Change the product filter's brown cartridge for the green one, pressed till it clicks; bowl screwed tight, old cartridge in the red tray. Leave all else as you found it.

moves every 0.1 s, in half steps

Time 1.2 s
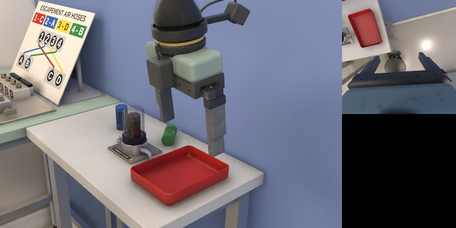C523 R502562375511599511553503415110e407484360

R500500500500500500465
R496502510
R491502524500498500500
R486504543498496500500
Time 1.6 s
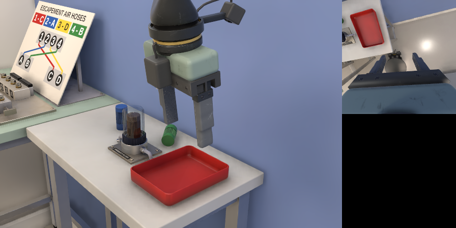C523 R501563378511599511554503416075e407484360

R480506557498494502500
R477508573496492502500
R472510585496490502500
R468512593496488502500
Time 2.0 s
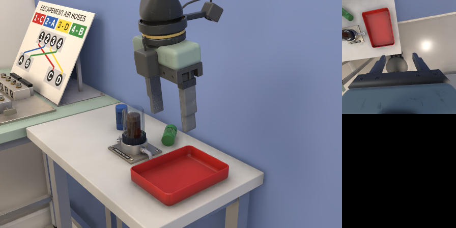C523 R495565396509599509560502420075e406485363

R468512595494486502500
R468512597494484502500
R468512597496484504500
R468512595496484504500
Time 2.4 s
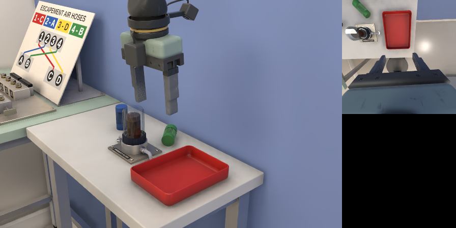C523 R488567417506600505569500427075e407487371

R468514595496484504500
R466516596496484504500
R468516595496486504500
R468518593496486504500
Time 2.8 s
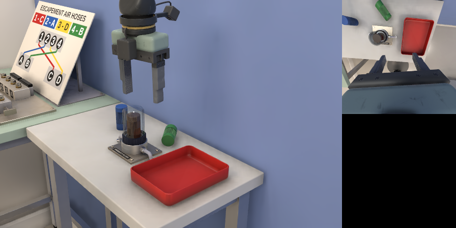C523 R480571439502600502577500436075e409491382

R472522589496488502500
R473522581498490502500
R477522567498492502500
R484522547500494502500
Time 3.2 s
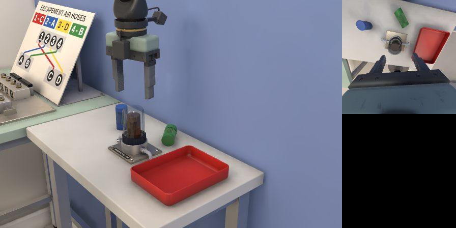C523 R474576455500600500581500442075e411497393

R489524530
R497516514500498500500
R498506506
R500500500
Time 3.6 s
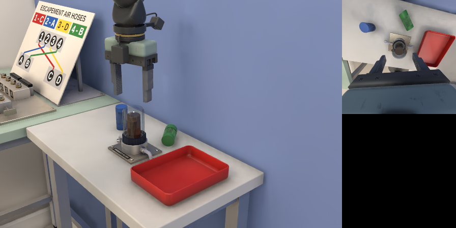C523 R473579458500600500582500443075e412499396

hold
hold
R502510500
R500526500
R500544500
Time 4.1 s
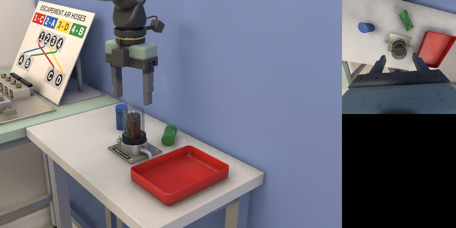C523 R474581458500600500582500443075e412499396

R500558498500498500500
R502562498
R500556500
R500544500
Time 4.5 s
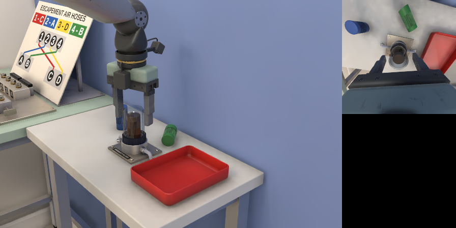C523 R474594458500600500583500444075e414502399

R500532500
R500518500
hold
hold
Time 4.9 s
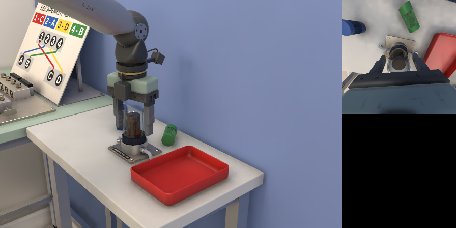C523 R474599458500600500583500444075e414503400

R500500500500500500460
R500500500500500500460
R500500500500500500460
R502500500500500500490
R502500500500500500490
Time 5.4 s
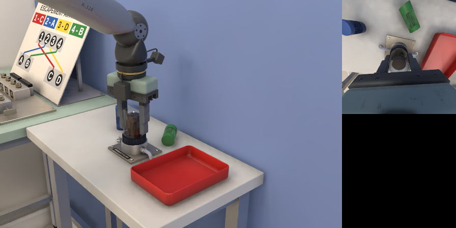C523 R474599458500600500583500444049e414503400

R502500500500488500490
R502500500500468500500
R502500500500446500500
R502500500500428500500
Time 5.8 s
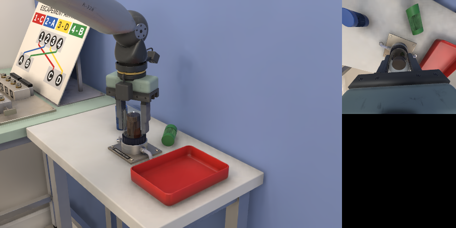C523 R474599458500600500593500463049e415503399

R502500500500414500500
R502500500500404500500
R500500500500398500500
R500500500500398500500
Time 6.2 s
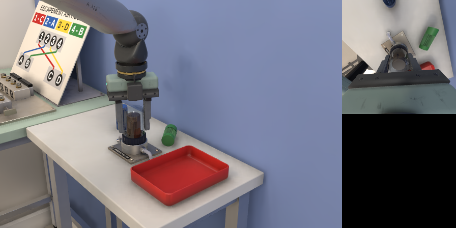C523 R474599458500600500594500533049e419503396

R500500500500398500500
R500498500500398500500e525500479
R500498500500398500500
R500498500500400500500
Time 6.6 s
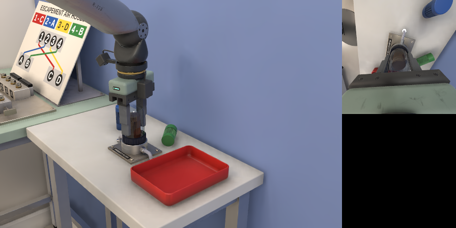C523 R474599458500600500543500590049e424503392

R500498500500398502500
R500498498500398500500
R500498498500398500500
R500498498500400500500
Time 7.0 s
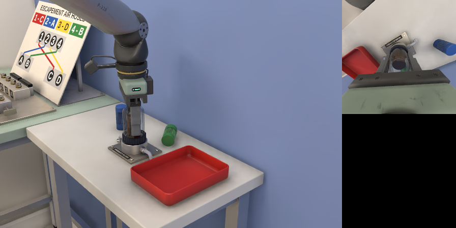C523 R474599458500600500466500594049e428503389

R500498498500398500500
R500498498500398500500
R500498498500400500500
R500498498500398500500
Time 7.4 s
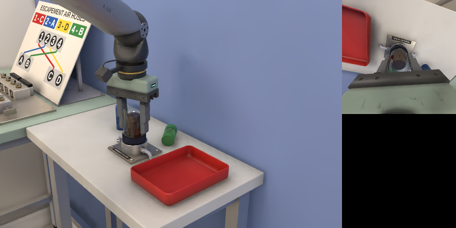C523 R474598458500600500410500543049e433504385

R500498498500398500500e527510481
R500498498500400500500
R500496498500398500500
R500496498500398500500
